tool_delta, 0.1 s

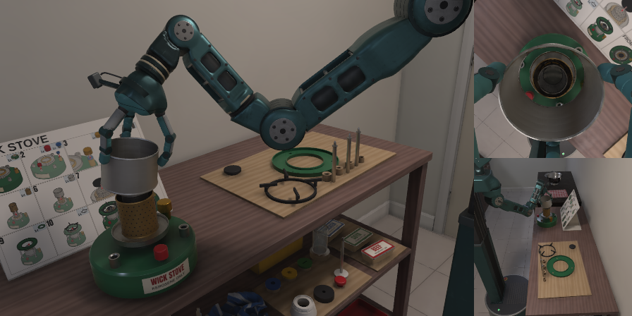R -226 278 735, -32 95 3, 55 16 82, 109, tips 0 -65 153, 54 31 153, -53 30 153. Base. Camera 557, -2 39 92, 100 6 0

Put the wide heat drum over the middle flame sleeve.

R501500505497495500485t501512500i489485500m503491500 B500500500
